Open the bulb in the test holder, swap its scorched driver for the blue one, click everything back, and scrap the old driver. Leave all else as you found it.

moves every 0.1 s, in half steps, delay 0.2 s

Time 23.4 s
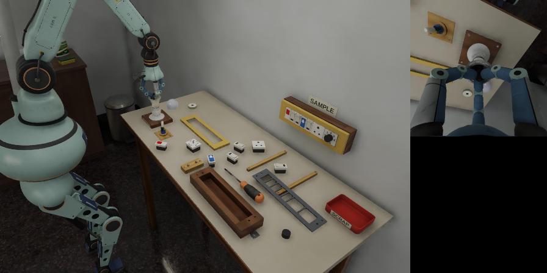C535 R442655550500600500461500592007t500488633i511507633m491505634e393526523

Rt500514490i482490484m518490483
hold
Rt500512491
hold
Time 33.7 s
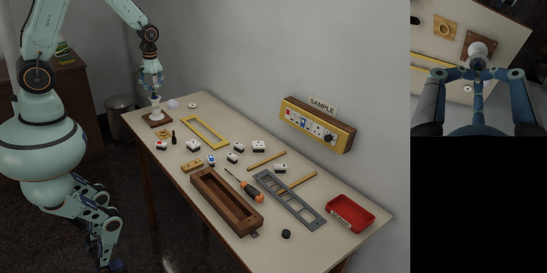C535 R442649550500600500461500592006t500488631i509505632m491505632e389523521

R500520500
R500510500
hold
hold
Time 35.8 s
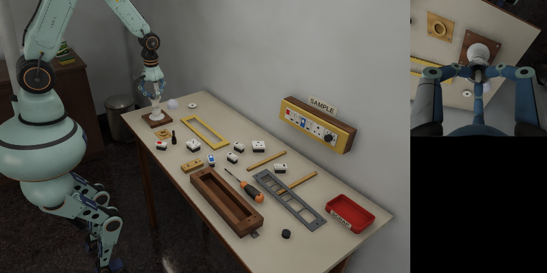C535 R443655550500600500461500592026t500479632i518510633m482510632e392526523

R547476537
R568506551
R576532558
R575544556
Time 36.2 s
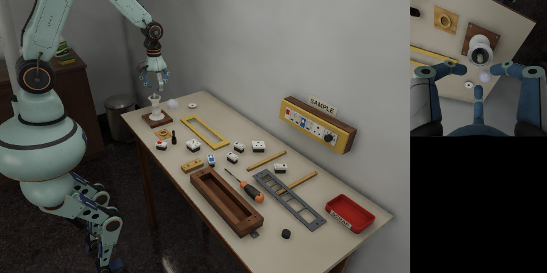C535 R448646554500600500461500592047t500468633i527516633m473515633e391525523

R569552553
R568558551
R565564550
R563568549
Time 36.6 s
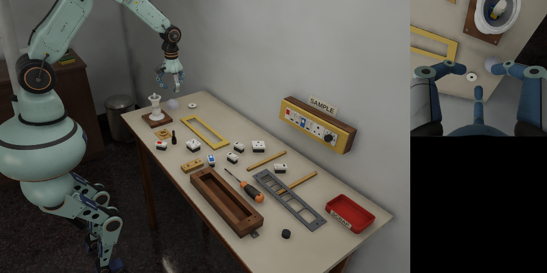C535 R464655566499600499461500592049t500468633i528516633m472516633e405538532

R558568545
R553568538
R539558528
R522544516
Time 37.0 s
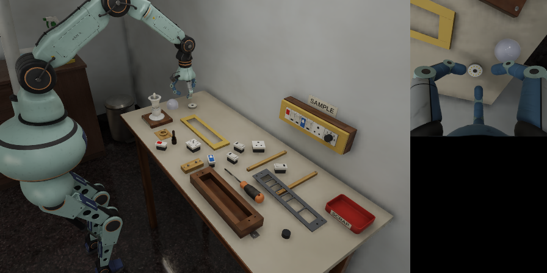C535 R477669577499600499461501592049t500468633i528516633m472516633e417556540

R508524507
R503508501
R500500500
hold
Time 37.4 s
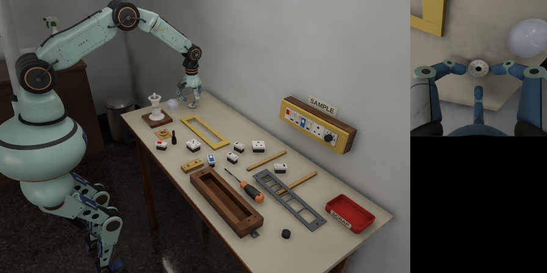C535 R483678581500600499461500592049t500468633i528516633m472516633e422567544

R500504500
R500518500
R500534500
R500536500
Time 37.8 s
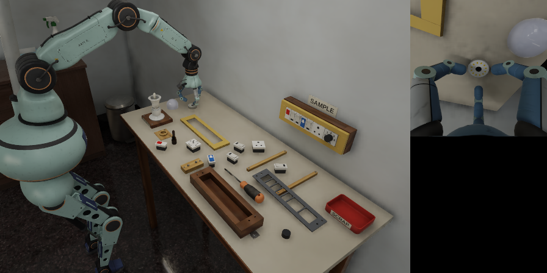C535 R483679581500600500461500592049t500468633i528516633m472516633e422567544

R500526500
R500514500
hold
hold
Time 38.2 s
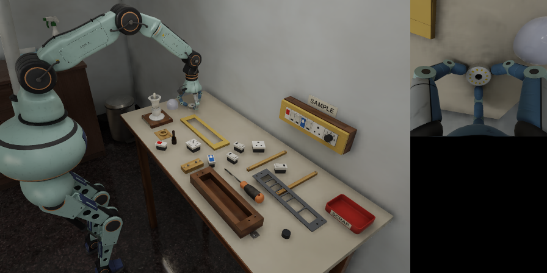C535 R483686581500600500461500592049t500468633i528516633m472516633e423571545

Rt500505499i495497499m504498499
hold
hold
Rt500502500i499500500m501500500
Rt500509496i490495495m510494494
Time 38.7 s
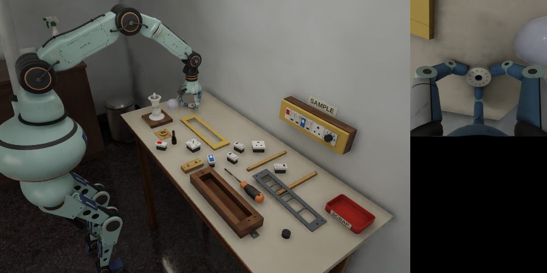C535 R483686581500600500461500592043t500471633i525515632m474515633e423571545

Rt500517491i481489488m520488487
Rt500521488i475485481m526485481
hold
hold
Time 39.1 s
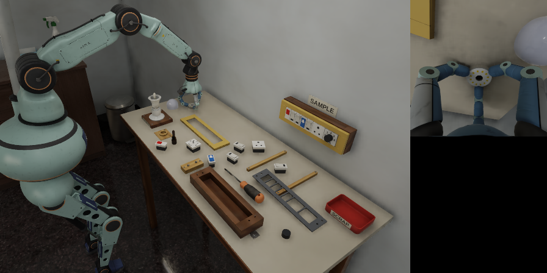C535 R483686581500600500461500592039t500474632i524514632m476514632e423571545

R500492500
R499480498
R496464497t500517490i478488485m522487485
R490450494
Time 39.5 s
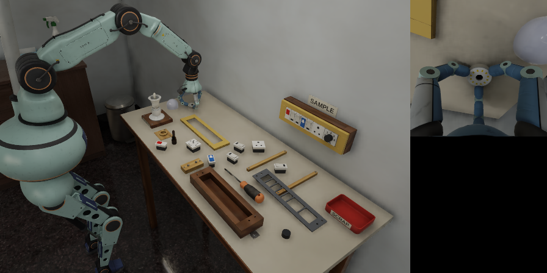C535 R483684581500600500461500592039t500474633i525514632m476514632e423571545

R478430482
R462416470
R448412459t500518489i476488484m523487484
R438420453t500520487i474487481m525486481
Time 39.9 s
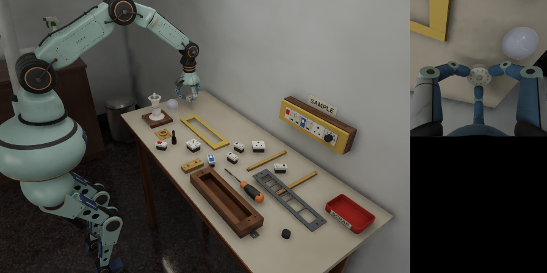C535 R480672578500600500461500592039t500474633i524514632m476514632e420561542

R433428447
R429434444
R424440442
R420448439
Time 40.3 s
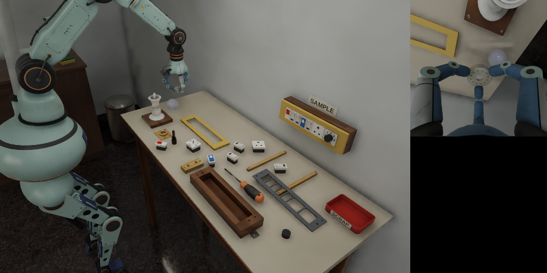C535 R466655568501600500461500592039t500475633i524514632m476515632e408541534

R419462438
R423478440
R442502455
R467524474
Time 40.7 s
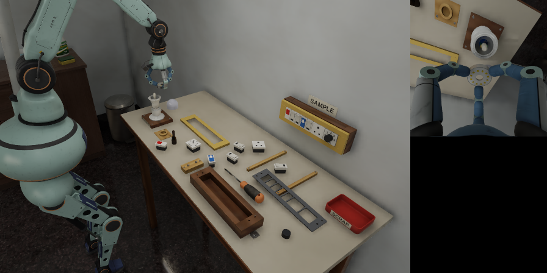C535 R449645555501600500461500592039t500475633i524514632m476515632e393526524

R487522488t500518488i476487483m524487483
Rt500514491i480490488m519489488
Ri481491488
Rm519490488
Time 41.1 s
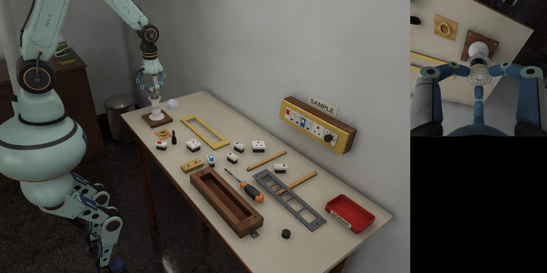C535 R442648549500600500461500592039t500474633i524514632m476515632e388523521

R500502500t500514492
R500510500
R500518500502500499500
R500524500
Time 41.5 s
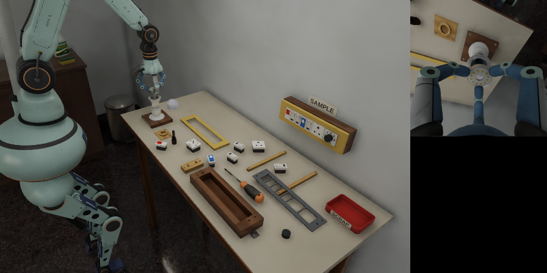C535 R442648549500600500461500592039t500475633i524515632m476515633e388523521

R499526498501500497500
R499524498
R500520500
R500514500
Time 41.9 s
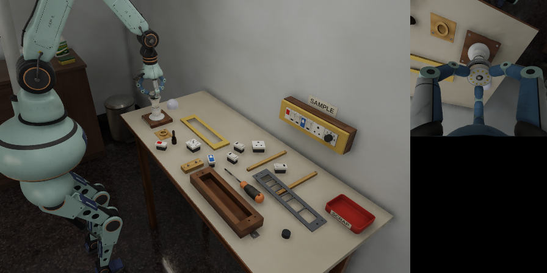C535 R442653549501600501461500592039t500475633i524515632m476515633e391524522

R500514500
R498518501t500514491i479490487m521489487
R498522501t500516490i477489485m523488484
R498528501t500518489i476486483m524485482
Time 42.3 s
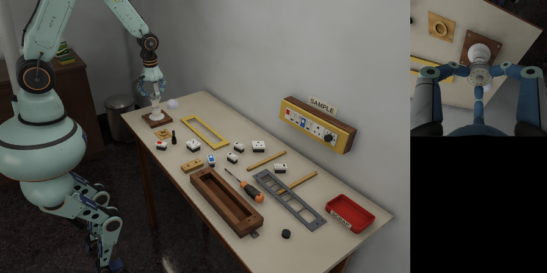C535 R442656549502600501461500592039t500475632i524515632m476515632e392526523

R498532501t500519489i475485483m525485482
Rt500519490
Ri475485484
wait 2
R498516501
R498504501
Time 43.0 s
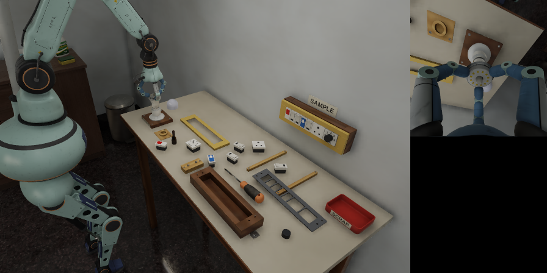C535 R442656549502600501461500592040t500474630i525515630m475515630e393526523

R498500501
R498496501
hold
hold
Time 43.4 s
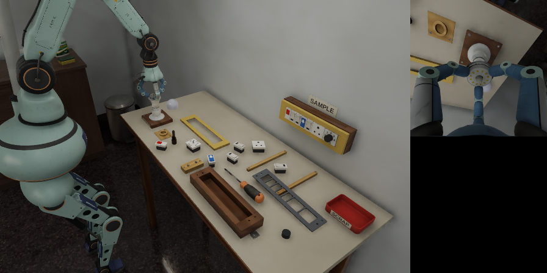C535 R442656549501600501461500592039t500474632i524514632m476514632e392526523

hold
R499500498
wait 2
Rt500516490i479488486m522487485
Rt500513497i481489492m519489492
Rt500493511i501500511m500500511
Rt500461517i530517518m470517518
Rt500453513i542525513m458524513
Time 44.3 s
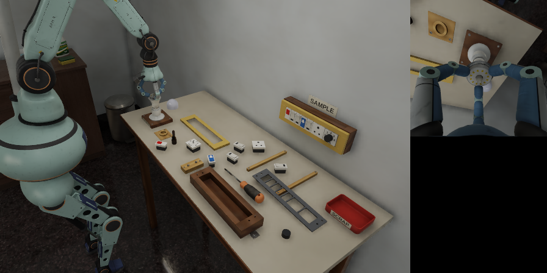C535 R442655549501600501461500592038t500474634i524514633m476514634e392526523

Rt500454503i542525508m462522505
hold
Rt500488497i513508496m489507496
Ri507504498m494504498
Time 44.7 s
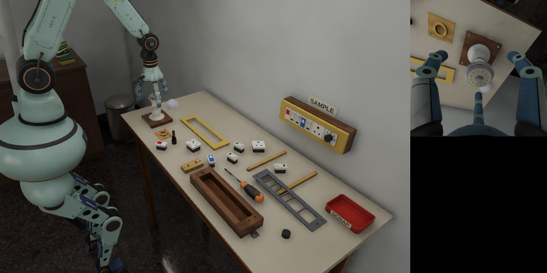C535 R442656549501600501461500592130t500425649i562536649m437536649e392526523

R500496500t500504499i498498498m502499498
R501482502t500515500i491494500m509494500
R502464504i491494500m510494500
R504440509t500511500i491495500m509495500
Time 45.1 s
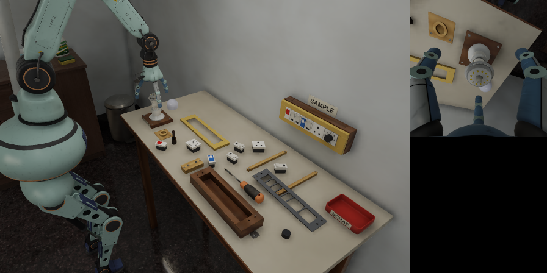C535 R442655549501600501461500592139t500421647i567538647m433539647e392525523

R509426518t500505500i491495500m509495500
R516442537t500504500i491495500m509495500
R525470554499500503500t500504500i491495500m509495500
R533514566t500506500i491495500m509495500
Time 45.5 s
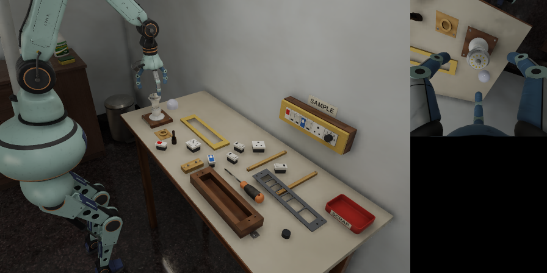C535 R444641552502600501461500592111t500436647i555531647m445532647e386522520

R537548573t500507500i490495500m510495500
R536570571t500508500i490495500m510494500
R532576564t500508500i496498500m504498500
R528580560t500508500i496497500m504497500
